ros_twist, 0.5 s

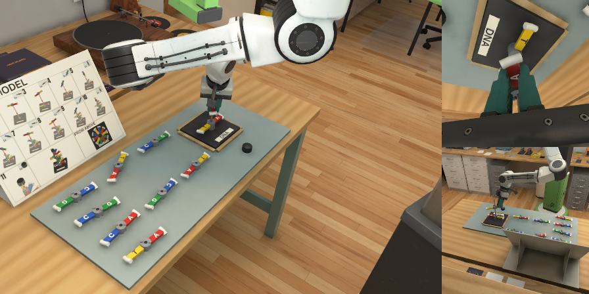R 702 -106 920, 28 -19 -94, 58 82 1, 15. Base. Camera -176 612 1683, 58 -51 -63, -59 -80 10

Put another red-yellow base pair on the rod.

twist: {linear: {x: 0.000, y: 0.001, z: -0.117}, angular: {x: -0.02, y: 0.01, z: 0.00}}
gripper: {position: 0.034}
cmd_vel: {linear: {x: 0.000, y: 0.000}, angular: {z: 0.000}}
